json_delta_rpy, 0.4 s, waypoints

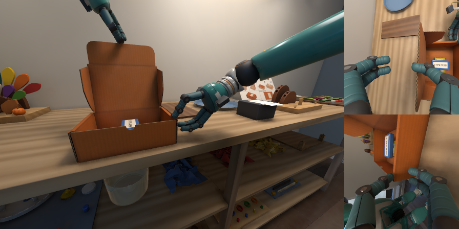R 512 -25 966, -18 82 -55, 36 -46 -81, 31, tips 0 -25 146, 12 22 146, -12 23 146. L 655 169 1199, 45 -35 -82, -88 -33 -34, 40, tips 0 28 128, 12 -29 130, -12 -29 130. Base. Head 0 17. Camera 201 0 1079, 96 0 -29, 0 -100 0

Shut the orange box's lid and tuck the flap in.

{"right": {"position": {"x": -0.4, "y": 0.3, "z": -1.5}, "rotation": {"roll": -0.2, "pitch": 0.1, "yaw": 0.0}, "grip": 0.22, "thumb": {"thumb_x": 0.0, "thumb_y": 2.4, "thumb_z": -0.8}, "index": {"index_x": 0.0, "index_y": 0.6, "index_z": 0.1}, "middle": {"middle_x": 0.0, "middle_y": 0.6, "middle_z": 0.1}}, "left": {"position": {"x": -26.4, "y": -9.8, "z": -7.3}, "rotation": {"roll": 0.3, "pitch": -0.1, "yaw": -0.1}, "grip": 0.35, "thumb": {"thumb_x": 0.0, "thumb_y": 3.3, "thumb_z": 2.5}, "index": {"index_x": 0.0, "index_y": -0.5, "index_z": -0.1}, "middle": {"middle_x": 0.0, "middle_y": -0.8, "middle_z": -0.1}}, "base": {"forward": 0.1, "left": -0.1, "turn_left": 0.0}, "head": {"pan": 0.2, "tilt": 0.1}}
